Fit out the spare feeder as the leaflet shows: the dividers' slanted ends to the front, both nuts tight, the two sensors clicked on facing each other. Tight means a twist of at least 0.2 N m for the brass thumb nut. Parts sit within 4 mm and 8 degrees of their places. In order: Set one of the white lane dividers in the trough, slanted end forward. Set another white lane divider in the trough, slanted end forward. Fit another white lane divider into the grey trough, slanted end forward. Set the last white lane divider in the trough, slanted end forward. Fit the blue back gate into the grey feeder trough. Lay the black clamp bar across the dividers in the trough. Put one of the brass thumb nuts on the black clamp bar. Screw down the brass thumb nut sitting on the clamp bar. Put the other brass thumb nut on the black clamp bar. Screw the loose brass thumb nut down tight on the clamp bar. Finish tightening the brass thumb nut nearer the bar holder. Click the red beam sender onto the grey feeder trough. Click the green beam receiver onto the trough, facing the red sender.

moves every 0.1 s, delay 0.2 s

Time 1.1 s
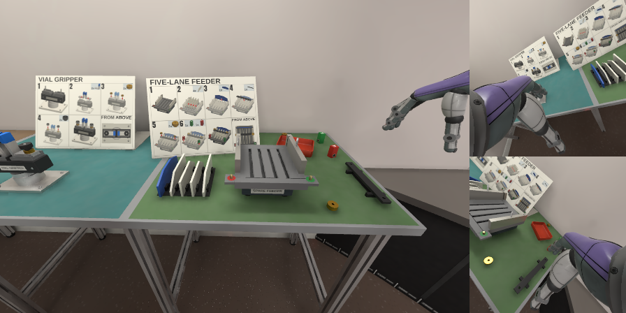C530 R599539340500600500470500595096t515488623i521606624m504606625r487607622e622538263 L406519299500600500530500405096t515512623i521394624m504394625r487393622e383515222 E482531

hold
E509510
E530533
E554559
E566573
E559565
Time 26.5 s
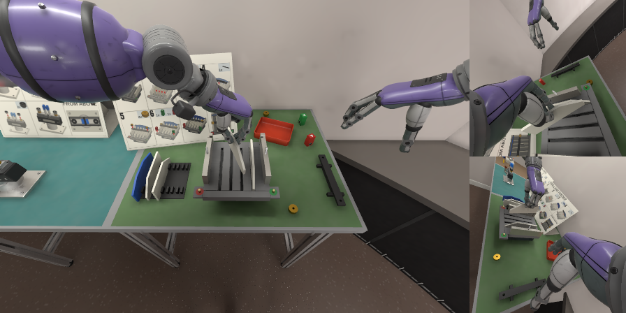C549 R576567322500600500424500564096t515488623i521606624m504606625r487607622e616560252 L500576329498600505407500464001t515460624i523445625m506445624r490457556e412519292 E500550

L503505500501507499500
Lt502482493i499509497m499509496
hold
L500502499500499500500
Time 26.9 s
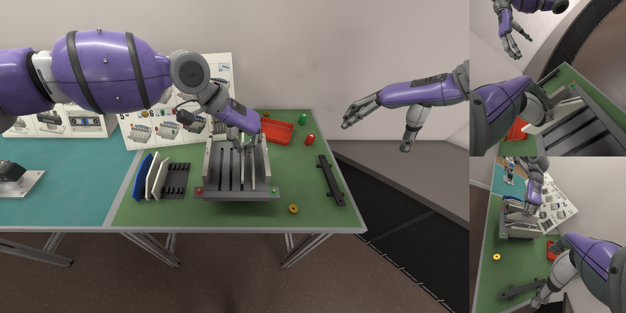C549 R576567322500600500424500564096t515488623i521606624m504606625r487607622e616560252 L506586329501600505400501502001t515460624i523445625m506445624r490457556e416528295 E500550

L499508498502498501500
L498513497504497500500e496498498
L499512497504497500500
L500509499
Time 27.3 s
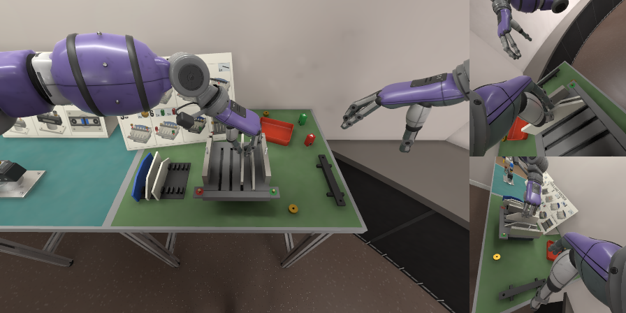C549 R576567322500600500424500564096t515488623i521606624m504606625r487607622e616560252 L505587328500600507400500501001t515461624i524445625m505445624r490457556e416528295 E500550

L500508500500500500500
L499508500
L500504498
L500502496
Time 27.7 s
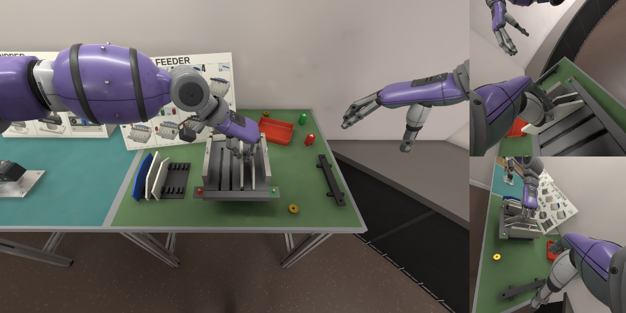C549 R576567322500600500424500564096t515488623i521606624m504606625r487607622e616560252 L505591328500599510400500498001t515461624i524445625m505445624r490457556e415528295 E500550

L500503498498500500500
L500504501497500500500
L500505502496500500500
L500505502496500500500
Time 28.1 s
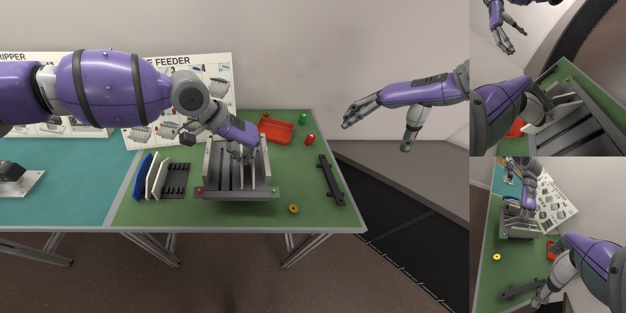C549 R576567322500600500424500564096t515488623i521606624m504606625r487607622e616560252 L505593327500600509400500498001t515461624i524445625m505445624r490457556e415529295 E500550

L500503501
L500501500499500500500
hold
hold
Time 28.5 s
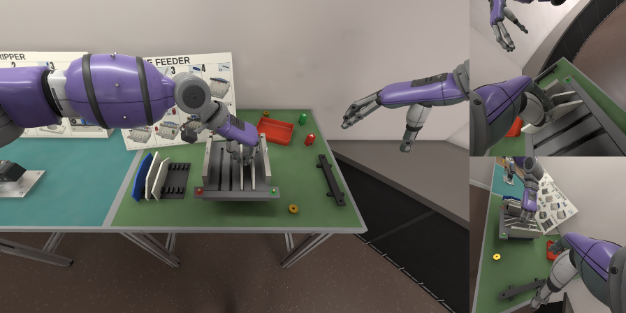C549 R576567322500600500424500564096t515488623i521606624m504606625r487607622e616560252 L505595328500600504400500498001t514461624i524445625m505445624r490457556e416531295 E500550

Lt501491497i499505498m500505498
Lt501500500i500501500m500501500
Lt500501500i500499500m500499500
Lt500501500i500498500m500498500
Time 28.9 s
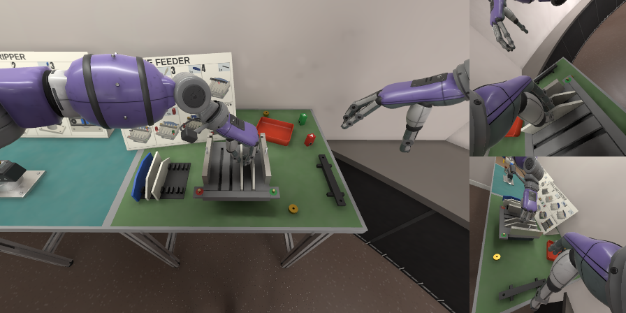C549 R576567322500600500424500564096t515488623i521606624m504606625r487607622e616560252 L505595328500600504400500498002t514461624i525445625m505445624r490457556e417531295 E500550

Lt500501500i500497500m500497500
hold
Lt500501500i500498500m500498500
hold
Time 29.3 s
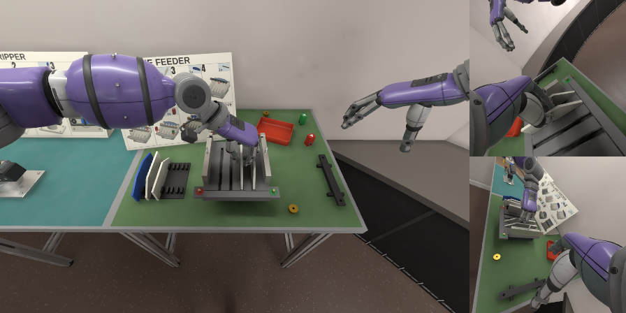C549 R576567322500600500424500564096t515488623i521606624m504606625r487607622e616560252 L505595327500600504400500498006t514464624i525443625m505442624r490457556e417531295 E500550

hold
hold
L500494500
L499483500500499500500
L494476500500490500500t501501500i500499500r500501504
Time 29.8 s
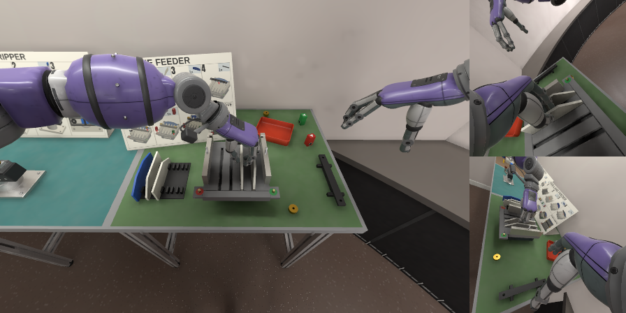C549 R576567322500600500424500564096t515488623i521606624m504606625r487607622e616560252 L505595327500600504400500498008t514464624i525441625m505441624r490457556e417531295 E500550

L484476501500476500500i499499500m501500501r500503506e481471488
L474480502499465500500t501502500r500502508e476469483
L468484502499460500500m501499501
L466490502499458500500r500500504
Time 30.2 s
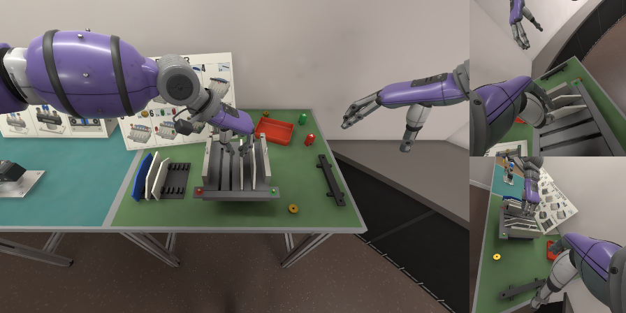C549 R576567322500600500424500564096t515488623i521606624m504606625r487607622e616560252 L500585328499600504404500474010t515465624i524440625m506441625r490459560e412524292 E500550

L465491503500457500500
L465494502500458500500r500500502
L464496503500457499500
L463499503500457499500e493500493
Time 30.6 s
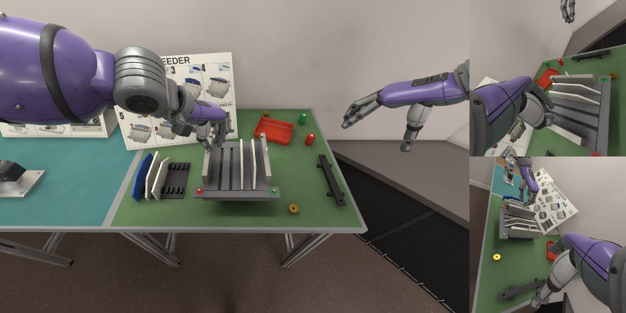C549 R576567322500600500424500564096t515488623i521606624m504606625r487607622e616560252 L485580329498600502437500422011t515466624i524440625m506440626r490460565e402517284 E500550

L463501503499457500500e499497498
L463504503499456500500
L464507502499457501500
L464510502499457501500
